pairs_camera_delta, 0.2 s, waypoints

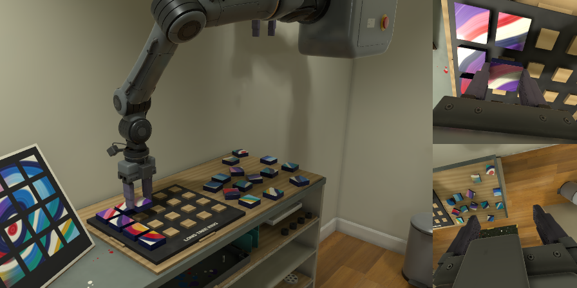R 186 -436 1586, -1 95 31, 66 -22 71, 94. L -218 158 1136, -1 95 30, 66 -22 72, 49. Base. Camera 577, 1 -95 -31

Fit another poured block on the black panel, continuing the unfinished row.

L: position x=-1 y=+18 z=+7 grip=-9 | base forward=+0 left=+0 turn_left=+0.0
